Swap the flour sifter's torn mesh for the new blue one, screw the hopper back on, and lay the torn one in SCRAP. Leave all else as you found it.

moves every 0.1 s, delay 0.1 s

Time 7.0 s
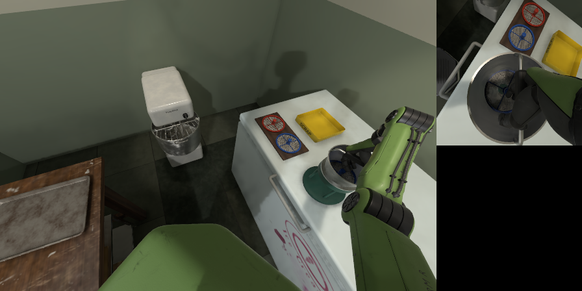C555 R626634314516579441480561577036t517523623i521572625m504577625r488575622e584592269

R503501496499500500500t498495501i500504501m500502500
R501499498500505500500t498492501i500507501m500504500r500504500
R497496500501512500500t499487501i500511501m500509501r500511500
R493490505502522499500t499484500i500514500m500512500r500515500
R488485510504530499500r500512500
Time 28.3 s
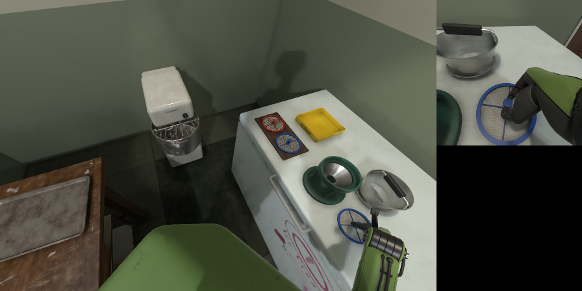C555 R639676276497590544596514476009t516531624i516564626m507545563r490543556e569628202

R505475497499501497500t500485500i500515500m500497504r500499505
R508461496498501496500t499486500m500498508r500497506
R512448493497501494500i500508500m500499507r500498506
R515440492496501493500m500501506r500499505
R514439496495500493500m499501504
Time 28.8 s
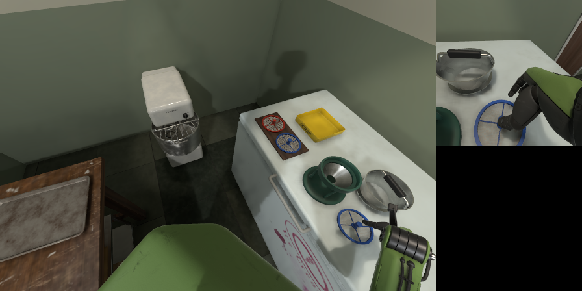C555 R644658273505591541596507475031t515515625i515579626m507543571r490540563e574626199

R510441504494498494500
R500452519495494498500r500500501
R489466534496490502500m500500501
R479483548498487506500
R473495556500484507500
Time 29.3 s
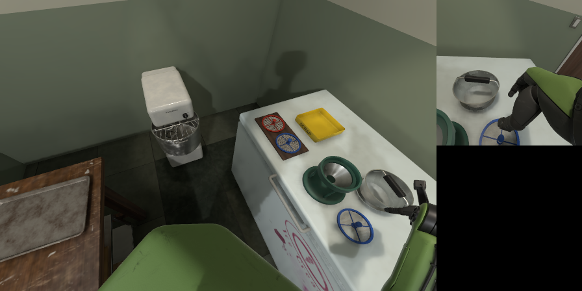C555 R644634281505594534599501484032t515514624i515579626m506543574r490540566e583622209

R470502560501483507500
R470504562502482506500
R471503562502482505500
R470502562502481504500
R470502562503482503500
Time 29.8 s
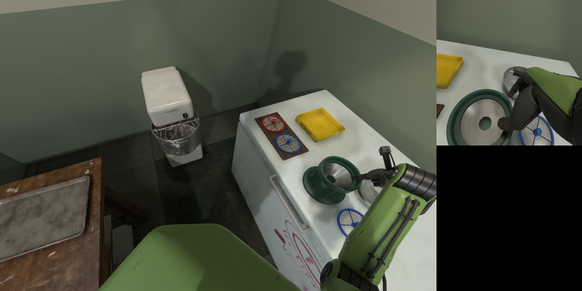C555 R629635312483592534598512515032t515514624i515579626m506543574r490540566e575622235

R470502562503483502500
R471503559503485502500
R473503553503487501500
R479503539503491501500
R487501524502495501500
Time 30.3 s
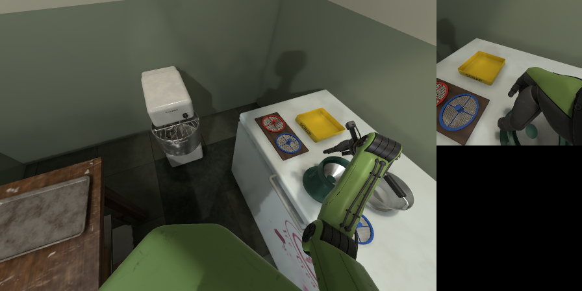C555 R614636341471590532590514542032t515514624i515579626m506543574r490540566e567615256

R494501511501498500500
hold
hold
R499499500500500500500
hold
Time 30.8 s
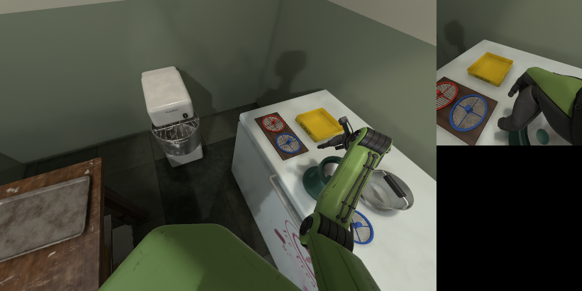C555 R612636346469590532588514545032t515514624i515579626m506543574r490540566e566613260

R500500500 B501500501
B507500511
B517500529
R500501502 B527501546
R500503505 B531502554
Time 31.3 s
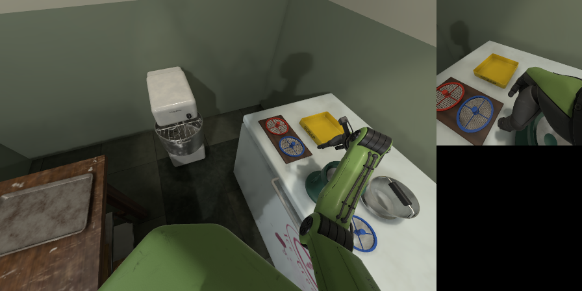C555 R612636346469590532588514545032t515514624i515579626m506543574r490540566e566613260

B530501550
B523501538
R499497497 B511500516
R500497495
hold
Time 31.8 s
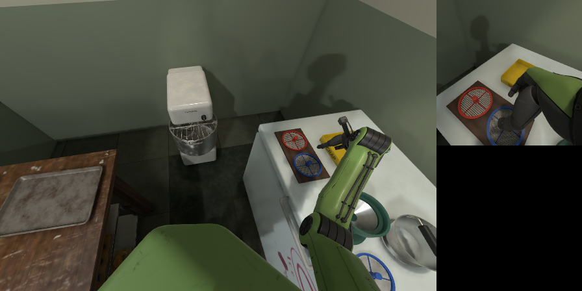C555 R611637345469590531588515545032t515514624i515579626m506543574r490540566e565613259

hold
hold
hold
R500510501
R500521499
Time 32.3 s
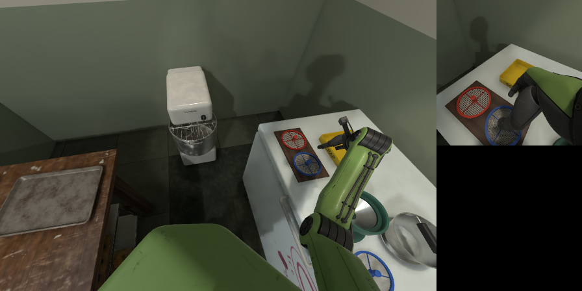C555 R612636345469590532588514545032t515514624i515579626m506543574r490540566e565613259

R501539500500501500500
R501552502
R501555502500501500500
R501547500500501500500
R501532499
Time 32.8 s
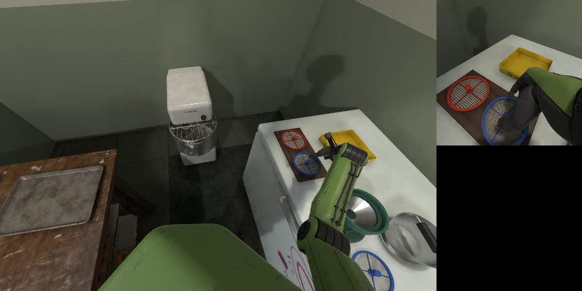C555 R612659346469590532588515544032t515514624i515579626m506543574r490540566e564615257

R500518498
R501507499
hold
hold
hold
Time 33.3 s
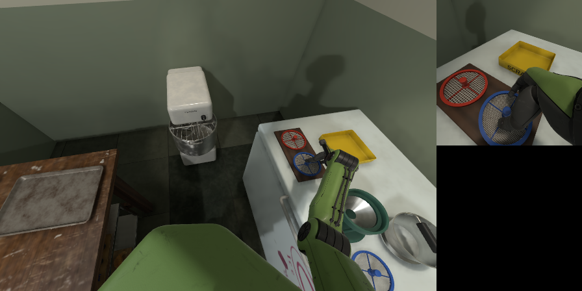C555 R612666346470590532589514544032t515514624i515579626m506543574r490540566e565615257

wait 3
R501500500
hold
R500499500500500500500
hold
R500500500
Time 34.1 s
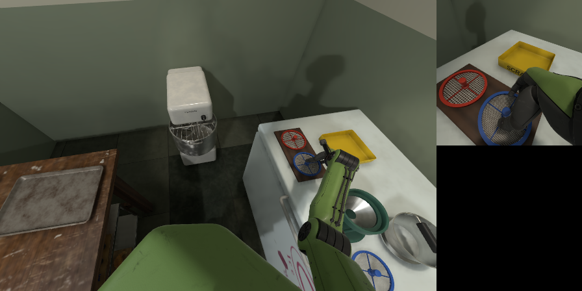C555 R612665346470590532589514544032t515514624i515579626m506543574r490540566e565615257

R500503500t500505500i499495500
R500506500
R500511500t500505500i500494500
R501517500500501500500t500504500i500494500
R501519500t500504500i500494500
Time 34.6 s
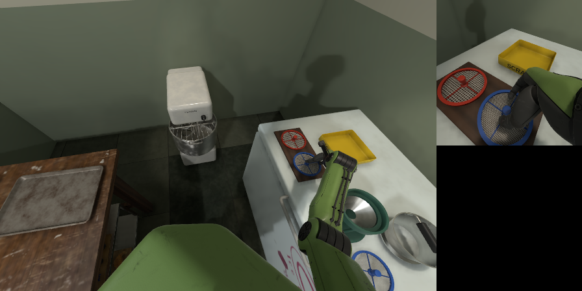C555 R612669346470590532589514544025t515519625i515574626m506543574r490540566e565615257

R500516500t500504500i500494500
R500509500t500504500i500493500
Rt500505500i500493500
Rt500505500i500493500
Rt500505500i501493500
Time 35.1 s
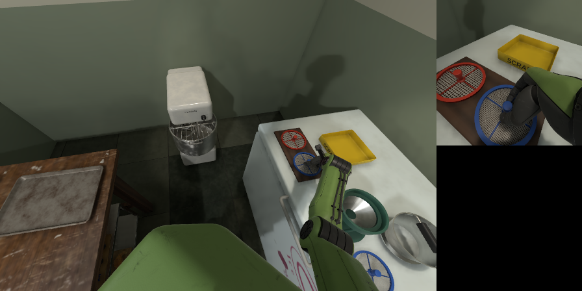C555 R612674346470590532589514543014t515525625i515565626m506543574r490540566e566614258

Rt500505500i501493500
Rt500505500i501493500
Rt500501499i500495499
Rt500505498i501494497m500500499
Rt500510497i501490496m500500497r500500497
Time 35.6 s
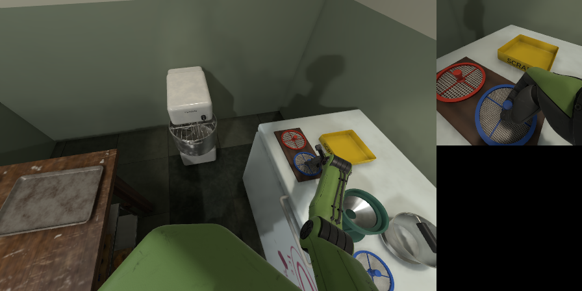C555 R612674346470590532589514543008t515528625i516558626m506543574r490540566e566614258

Rt501514497i502489496
Rt501513497m500500497r500500497
Rm500500497r500500497
Rt501511497m500500497
Rm500500497r500500497
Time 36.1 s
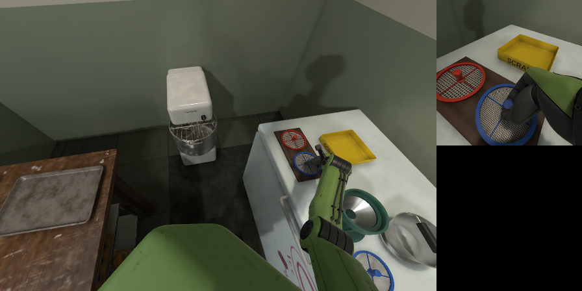C555 R612674346470590532589514543005t515530624i516557626m506544570r490540562e566614258

hold
R500499500m500500497r500501497
R500497500
R500493500
R500488500m500500497r500501498
R500486500
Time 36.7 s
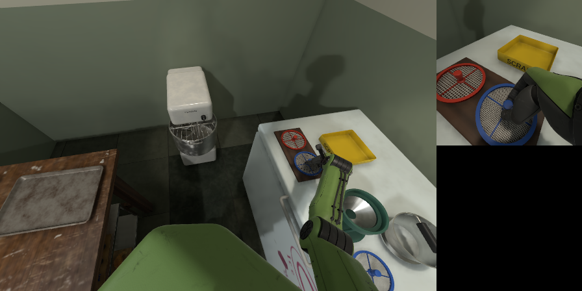C555 R612673346470590532589514543005t515530624i516557626m506544566r490541558e566614258

R499488500
R499492500m500501498r500501499
hold
hold
hold
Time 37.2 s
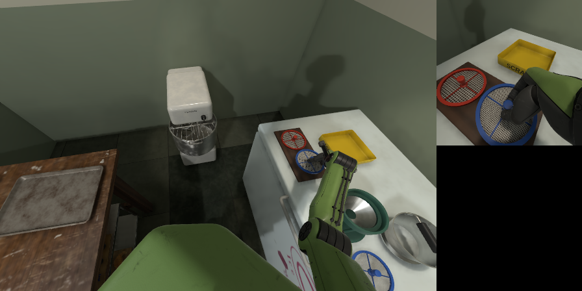C555 R612668346470590532589515543006t515530624i516557626m506545563r490543556e565615257

R501493497
R503485491500501500500
R506472481500504500500
R507460473500506500500
R508451465500508500500
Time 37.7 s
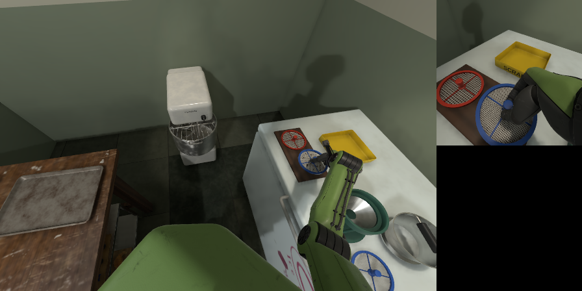C555 R614662342471590533590514541006t515530624i516557626m506545563r490543556e564617254

R509449458500510500500
R511453452500513500500
R513461447499515500500
R514473440499518501500
R514484436499521501500
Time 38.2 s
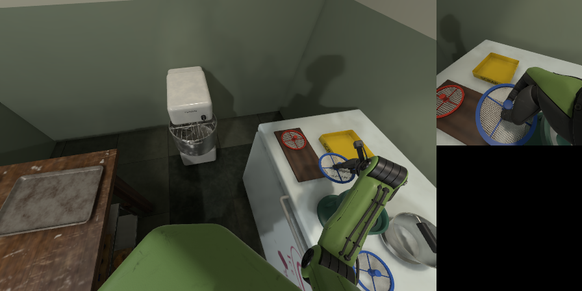C555 R620639320478590538596514523006t515530624i516557626m506545563r490543556e567623241

R514494436500522501500
R514500440500522500500
R512507450500518500500
R509511463499514500500
R505512479499508500500
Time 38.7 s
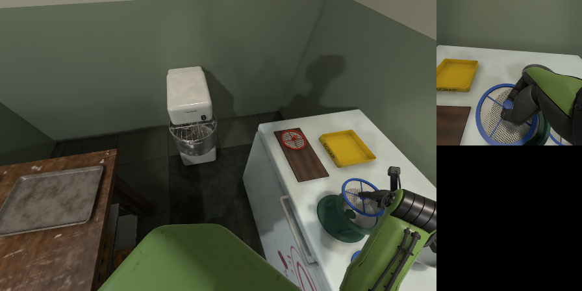C555 R627635291493589544598514487006t515530624i516557626m506545563r490543556e572627218

R503509491
R501505497
hold
hold
R500500500
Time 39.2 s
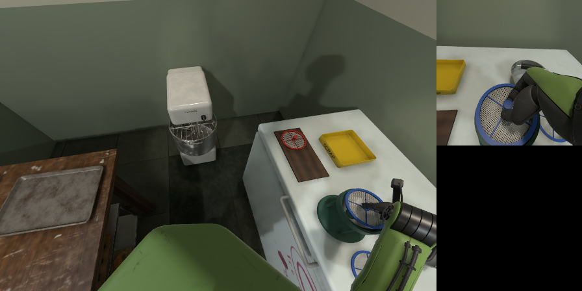C555 R628639285496590544597514480006t515530624i516557626m506545563r490543556e572627211

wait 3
R499500501
hold
Rt502511497
hold
hold
R500502499500501500500
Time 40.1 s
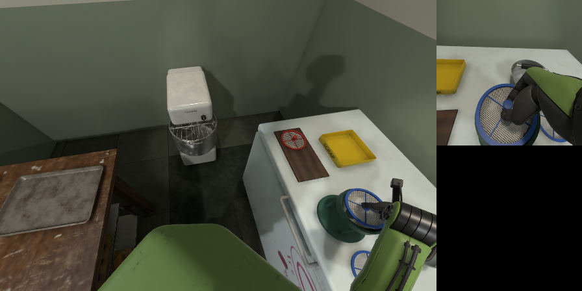C555 R628639285496590544597514481006t516530624i516557626m506545563r490543556e572627211

R500504498
R501508497
R501511498500500500500
R500514499500499500500
R500514499
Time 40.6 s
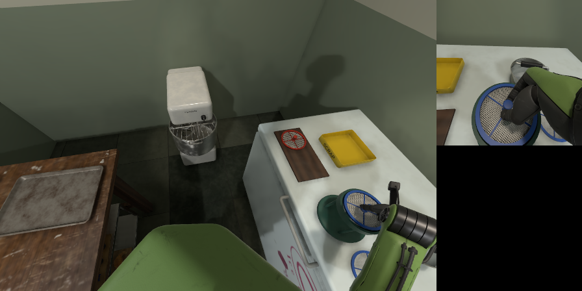C555 R628643284496590544597515480006t516530624i516557626m506545563r490543556e571627210

R500511500500499500500
R500507500
hold
hold
Rt501508498i501492497
R500500500t500503499i500497499
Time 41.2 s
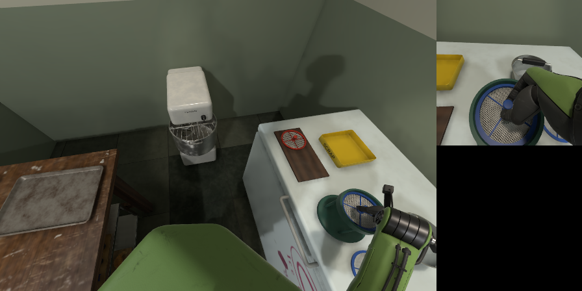C555 R628647284495590544597515481006t516530624i516557626m506545563r490543556e570628208

Rt500499500i500501500
R500499500t500498500i500502500
R500497500t500497500i500504500
R500493500t500496500i499504500
R500485500500501500500t500490500i499515500m500499505r500498504
R500479500500502500500t499493500m500499504r500497506
R500479500500502500500t500496500i500510500m500499508r500498508
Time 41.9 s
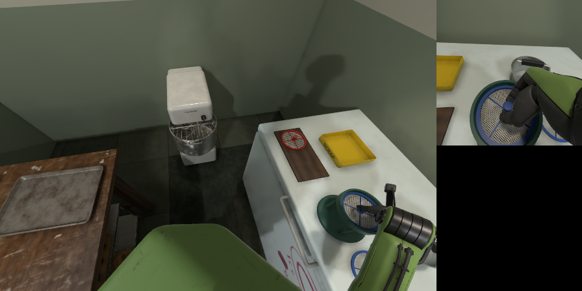C555 R628644284495590544597514481015t516524624i515564626m506545563r490542556e571628209

R500483500500502500500i500502500m500499507
R499491500t500501500m500500506r500500504
Rm500500504
Rr500500502
hold
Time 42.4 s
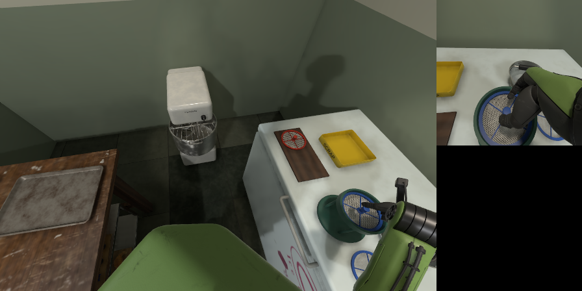C555 R628637284496590544596515478023t515521624i515573626m506543574r490540565e573627211

hold
Rt499496501i500505501m500500505r500500501
Rt499487502i501515502m499505522r500498513
Rt500476500i503524500m497527543r499507537
Rt500473498i505524498m497552545r497544554
Rt500479497i505519497m499553529r498562543
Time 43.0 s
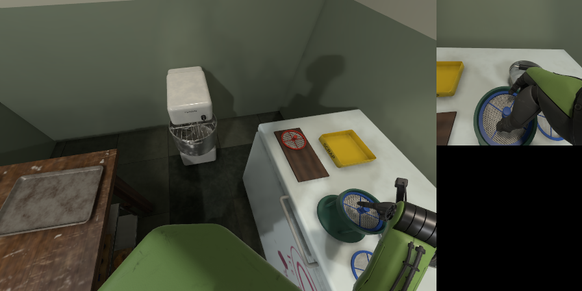C555 R628637284496590544596515478054t515504626i517592627m504555607r489540591e573627211

Rm501535511r499554519
Rm501519500r500526502
Rr500514498
R501499501t500503501i500496501m500498499r500499499
R507497504499499499500t500511501i500488500m500489499r500492499
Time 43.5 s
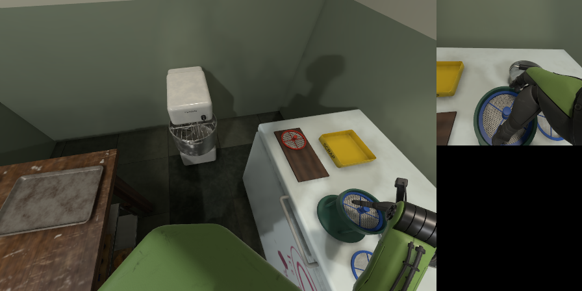C555 R628637284496590544596515478096t515488623i521604625m504605625r488603623e573627211

R516494508498496497500i500489500m500488500r500490499
R531491516496492493500t500513500i500493499m500488500r500490499
R545489523494487490500t500511500i500492499m500488500r500489500
R555490530492482487500t500511500i500495500m500495500r500495500
R558495534490478485500t500506500i500495500m500495500r500495500
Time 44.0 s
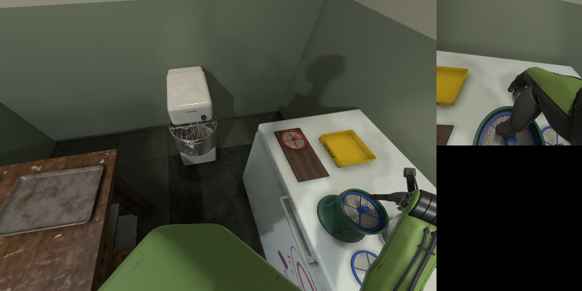C555 R643634291500593537600503491067t515505624i521588625m504586625r488587622e580623218

R558501536489477484500t501500500i500499500m499500500
R555507536490477484500t501508500i500493500m500496500
R548514532491481486500t500502500i500497500m500498500
R539519527493485488500t500510500i500495500m500497500
R526517518496490492500t500498500i500501500m500499500
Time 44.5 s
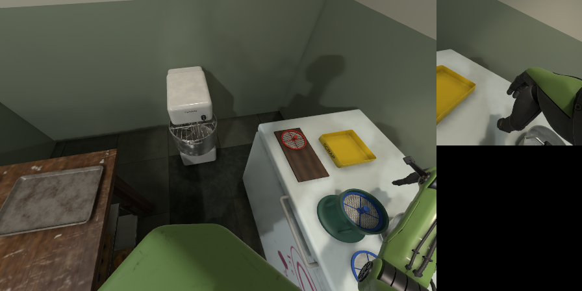C555 R670637308512597523594481530055t515513624i521582625m504583625r488584621e591611235

R514512510498494495500m500501500
R505506503m500501500
R501502500
hold
hold
hold
